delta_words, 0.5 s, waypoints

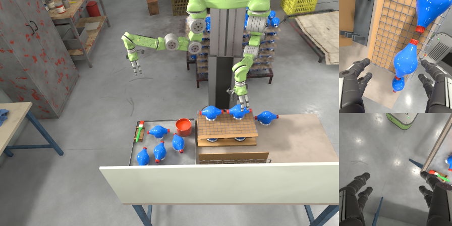R -388 1054 1490, 0 100 0, 33 0 -94, 111, tips 19 -64 146, 18 64 147, -18 64 147, -18 -64 147. L 329 1141 1095, 5 98 -19, -26 19 95, 112, tips 18 64 147, 18 -64 146, -18 -63 147, -18 64 147. Base. Camera 1396, -9 73 68, 99 12 0

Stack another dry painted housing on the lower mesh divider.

R left 2 near 2 tipaway 0 open 1t500499500i500501500m500500500r500501500 L left 1 near 1 ccw 1 close 1t500499500i500501501m500501500r500500500 B594384664
